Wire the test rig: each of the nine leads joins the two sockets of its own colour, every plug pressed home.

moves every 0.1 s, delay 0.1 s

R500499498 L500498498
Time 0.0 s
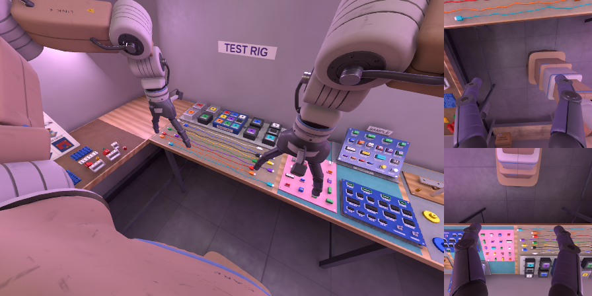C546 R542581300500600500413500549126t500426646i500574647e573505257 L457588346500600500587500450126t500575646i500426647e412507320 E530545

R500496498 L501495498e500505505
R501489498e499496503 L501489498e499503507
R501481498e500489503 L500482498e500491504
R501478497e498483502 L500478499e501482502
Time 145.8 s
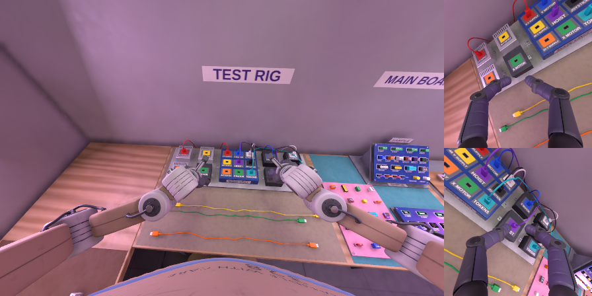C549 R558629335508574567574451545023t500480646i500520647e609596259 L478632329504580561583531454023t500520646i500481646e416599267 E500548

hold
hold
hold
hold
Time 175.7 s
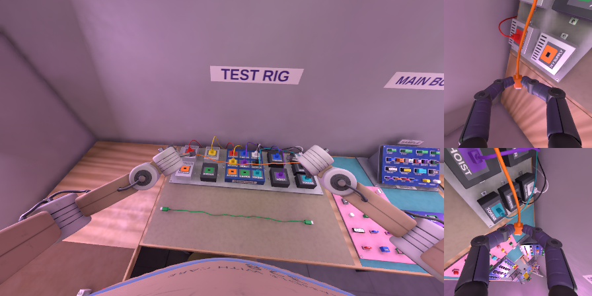C549 R596628341548574546531436570010t500487645i500514646e611593260 L448629353476570567527571435009t500512644i500487645e407592273 E500548

R490469535513508506500 L504469535513490486500t500469480i500546465
R481473528513508509500 L503474527513490485500t500466477i500549459
R472481518512509512500 L502482517511491484500t500464475i500550456
R461489508511511515500t500520490i500469482 L502489505509493483500t500466477i500549460
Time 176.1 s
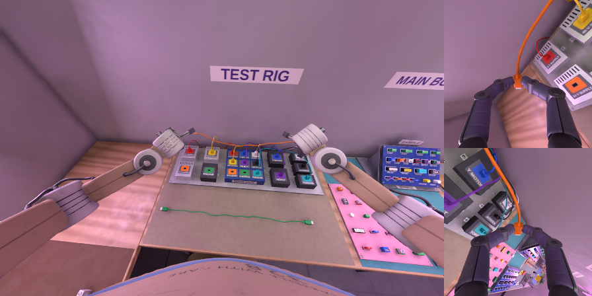C549 R587616356545571554551430550010t500487645i500514646e604589273 L450616368480561577555572457009t500512644i500487645e411588279 E500548

R452494502510512517500t500517492i500472485 L502495496508494482500t500471482i500544468
R448497498510512519500t500519490i500469482 L501498493508494482500t500473484i500541471
R448499497510512519500t500517492i500472485 L501500493508493482500t500478489i500535479
R448499498510513520500 L501500493508493482500t500484492i500528485e494505491
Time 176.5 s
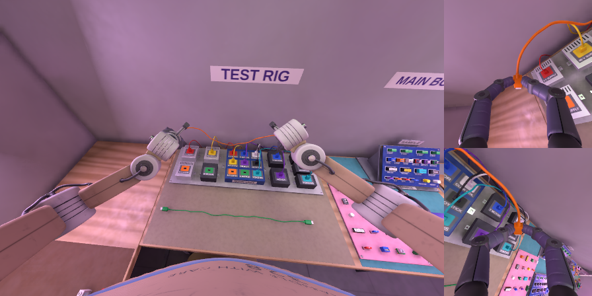C549 R568615357537573557573439531009t500487645i500513646e597588278 L451615367487557581574560470009t500513644i500487646e410590276 E500548

R449500497509512519500 L502500492507494482500t500480490i500533481e494505491
R449503495510510519500 L502504490507494482500t500483492i500527485e495508488
R452507493512509518500 L502508487507495484500i500527486
R453514489514507516500 L503513483507497485500t500481491i500530484
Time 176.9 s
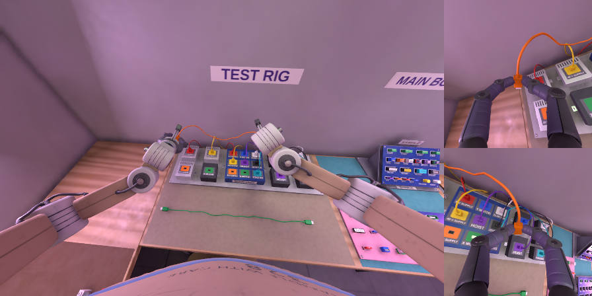C549 R546616355526573563591460509010t500487645i500514646e586588283 L452616364494550586590540483010t500513645i500487646e407593271 E500548

R454519487516505514500 L502518481507498485500i500530483
R455523485517503514500t500520490i500469482 L502522480507498485500t500477488i500535479
R458525485517503513500t500524487i500464477 L502524480507498485500
R463529487516503513500t500527485i500459472 L502527482507498485500t500483492i500527486
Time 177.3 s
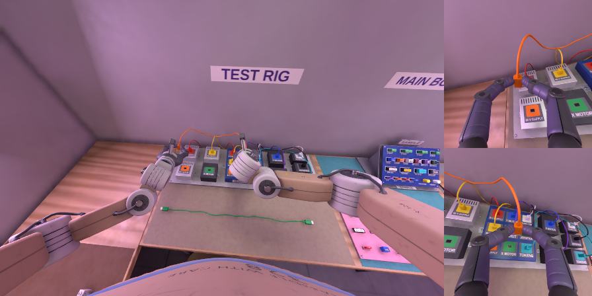C549 R523627350516559579598483493009t500487645i500513646e577583288 L453627356502541591598517490010t500513645i500487646e404600259 E500548

R472530491515502512500t500531481i500455466e465508493 L501528487506499487500
R483524494511501509500t500534478i500452461e472515486 L502524492505500491500
R491517495507501506500t500537474i500449455e482516485 L502518495503500493500
R498509497504500503500t500535476i500451458 L502509498
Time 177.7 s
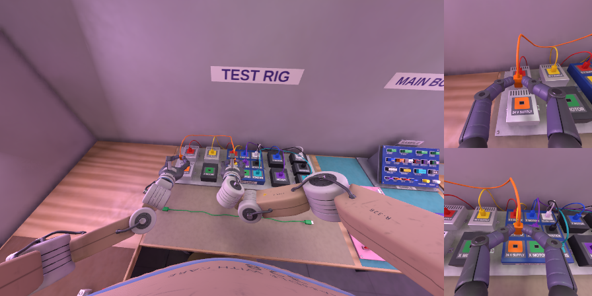C549 R514637348511546588599498489008t500488645i500513646e565588284 L454637352507533594600502492010t500514645i500487646e406603253 E500548

Rt500530482i500455467
R502500498500500500500t500524487i500461475
Rt500519491i500468482
Rt500516493i500472485 L500498499
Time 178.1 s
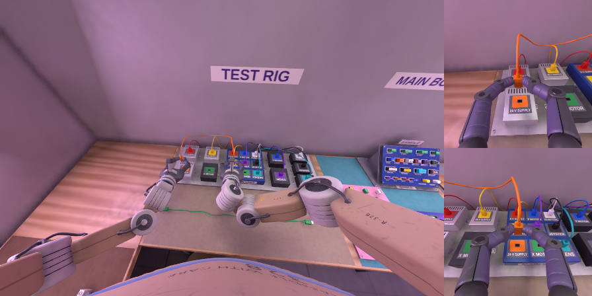C549 R514638348511545589599499489009t500488645i500513646e564588284 L454638352507533594600501492010t500514645i500487646e406604252 E500548

Rt500517492
hold
R502499498 L501497499
hold
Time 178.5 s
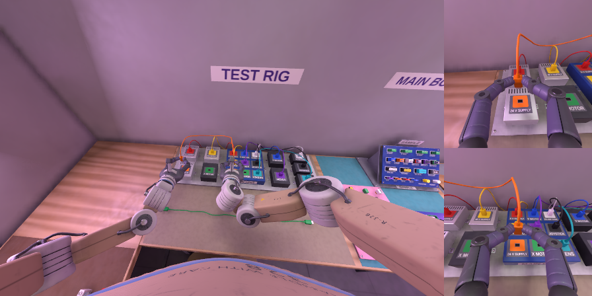C549 R514638348511545589599499489009t500487645i500513646e564588284 L454638352507533594600502492010t500514645i500487646e406603252 E500548

hold
hold
R501501499e499506496 L502501499e507507493
R501507499e499514495 L502507499e520523477
R502514498500500500500e499520497 L502515498e530535467
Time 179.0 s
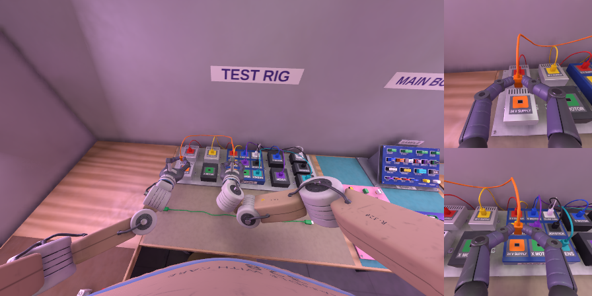C549 R515639348511545589599499489009t500487645i500513646e564590282 L454638352507533594600502492010t500514645i500487646e410607248 E500548

R501519498e500522499 L500519498t500480490i500530483e535537467
R501518499e500520501 L500517499t500481491i500529484e535532474
R501512499e500515501 L500513499t500483492i500527486e535524479
R501504499 L500505499501499500500e531512485
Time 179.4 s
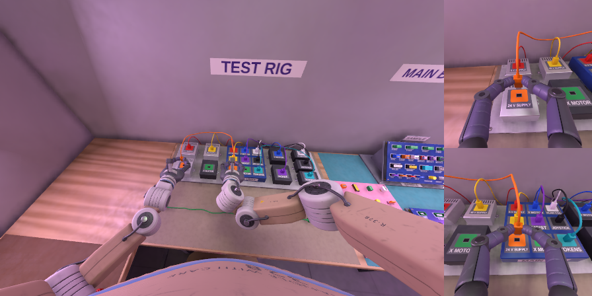C549 R515639348511545589599499488009t500487645i500513646e564590283 L454638352507533594600502492010t500513645i500487646e425613235 E500548

Le518502493
L500498499
hold
hold
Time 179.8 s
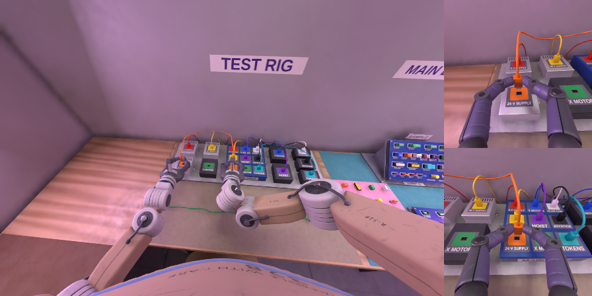C549 R515638348511545589599499489009t500487645i500513646e564590283 L454638352506533594600502493010t500514645i500487646e429613233 E500548

R500502499500500501500 L500502499
R501505499 L500506499
R501507499500500501500 L500507499500500499500
R501508499 L501508499
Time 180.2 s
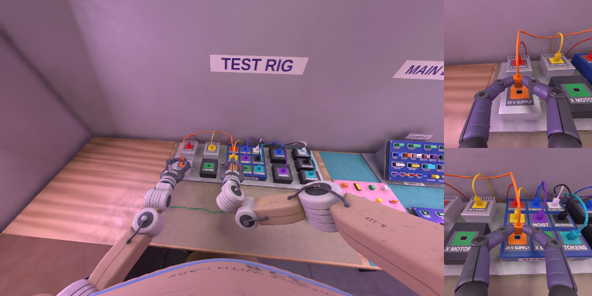C549 R515640348510545589599500489009t500487645i500513646e564591281 L454640352507533594600501493010t500514645i500487646e429612233 E500548

R500508498 L501508499
R500507498e497508491 L500507499
R501506499e497508491 L500506499
R502506499 L500506499
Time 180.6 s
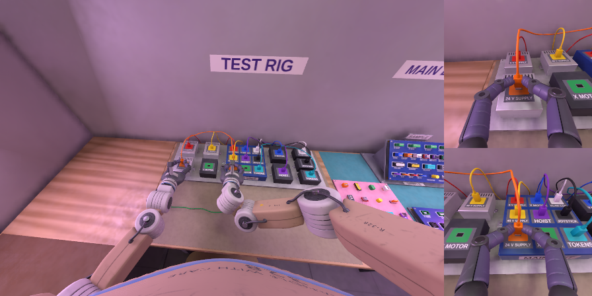C549 R514643348510545589599500489009t500487645i500513646e563593279 L454643352507533594600501493010t500514645i500487646e430613233 E500548

R501505499t500522489i500467480 L501505499t500478489i500532481
R501504499t500526485i500462475 Lt500475486i500537476
R501503500t500529483i500458470 Lt500471483i500541471
Rt500532479i500454464 Lt500468480i500545465
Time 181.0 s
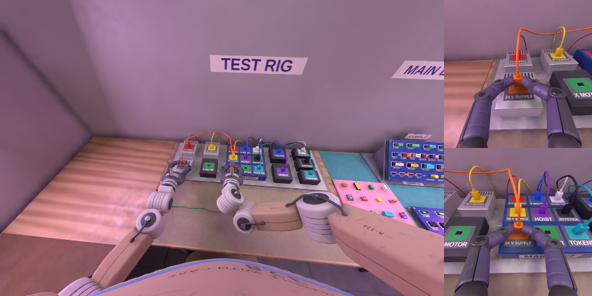C549 R514645349510545589599501489009t500487645i500513645e562595278 L454644353507532595600501493010t500513645i500487645e430613235 E500548

R502503500498500500500t500536474i500449455 L500504500497500501500t500464474i500550456
R502502502490500501500i500449456 L500504502490500501500t500464475
R502502504485500501500t500536475 L500505504485500501500
R502503503494500500500t500535476 L500506501493500501500
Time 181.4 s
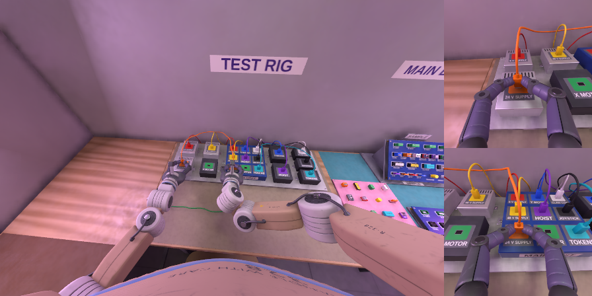C549 R514645349510553585599501488008t500489644i500514645e565595279 L454645354507540592600501493009t500512644i500487645e430612238 E500548

R501506498506500499500 L500508497505500500500
R501507495512500498500e485506491 L499510495511500499500
R501507496511500498500t500536475i500449457 L499510495510500499500
R501505499502500500500 L500509498501500500500
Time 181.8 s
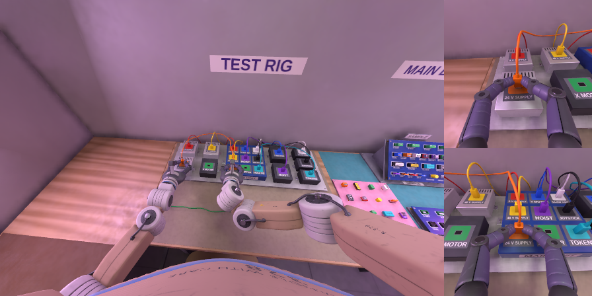C549 R514645349510547588599501489008t500489644i500513645e562596277 L454645354507533594600501493009t500512644i500487645e430613236 E500548

R502503503492500501500 L500507502491500501500
R502501504487500501500 L500507503486500502500
R501501502489500500500 L500507502487500502500
R501502501497500500500 L500508500496500501500
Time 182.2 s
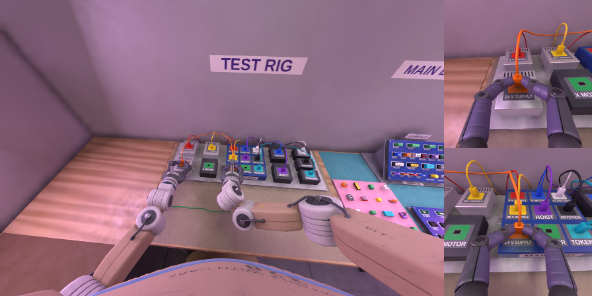C549 R514646349510553584599501488008t500489644i500514645e564596277 L454645354506541591600501493009t500512644i500487645e431612237 E500548

R501503498505500499500 L499506498505500500500
R501503498506500499500 L499506497
hold
L500505499499500500500
